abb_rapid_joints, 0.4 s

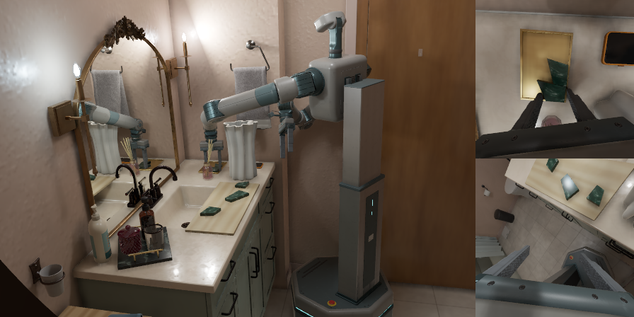R joints 44 -10 -84 120 -120 90 60, 170 253 185, -35 41 -84, 75 -42 -52, 128. L joints 72 47 -102 82 -100 64 -8, 625 369 24, 0 0 -100, -74 -68 0, 62. Torso joints 927. Base. Camera -1256 1882 958, 70 -63 -34, -69 -72 -6
T_ROB_R: MoveAbsJ [43.7,-9.8,-83.5,119.7,-119.9,89.9,60.2], vmax, fine, tool0;
T_ROB_R: g_MoveTo 128.0;
T_ROB_L: MoveAbsJ [71.9,46.8,-101.5,82.5,-100.3,64.4,-8.0], vmax, fine, tool0;
T_ROB_L: g_MoveTo 62.4;
Set_torso [926.6];
Set_base [0.0,0.0,0.0];

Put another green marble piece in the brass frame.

T_ROB_L: MoveAbsJ [72.8,47.5,-101.3,83.7,-100.1,65.3,-7.7], vmax, fine, tool0;
